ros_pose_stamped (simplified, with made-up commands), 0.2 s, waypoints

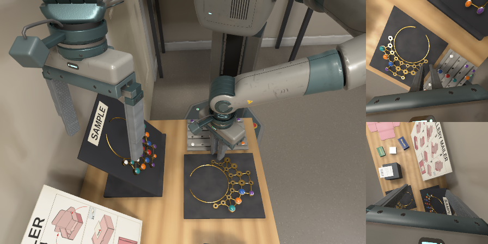R 809 -31 352, 25 0 -97, 0 -100 0, 128. L 577 126 39, 1 0 -100, -43 -90 -1, 18. Base. Camera 961 211 697, -55 -28 -79, -40 91 -5
right_pose: {position: {x: 0.8085, y: -0.0308, z: 0.3518}, orientation: {x: 0.992, y: 0.001, z: 0.124, w: 0.001}}
right_gripper: {position: 0.1280}
left_pose: {position: {x: 0.5771, y: 0.1262, z: 0.0395}, orientation: {x: -0.975, y: 0.222, z: -0.002, w: 0.002}}
left_gripper: {position: 0.0183}
base: {forward: 0.0000, left: 0.0000, turn_left: 0.000}

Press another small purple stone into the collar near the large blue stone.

right_pose: {position: {x: 0.8086, y: -0.0302, z: 0.3516}, orientation: {x: 0.993, y: 0.001, z: 0.117, w: 0.000}}
left_pose: {position: {x: 0.5109, y: 0.0455, z: 0.0397}, orientation: {x: -0.976, y: 0.217, z: 0.002, w: 0.003}}
base: {forward: 0.0003, left: 0.0008, turn_left: 0.000}
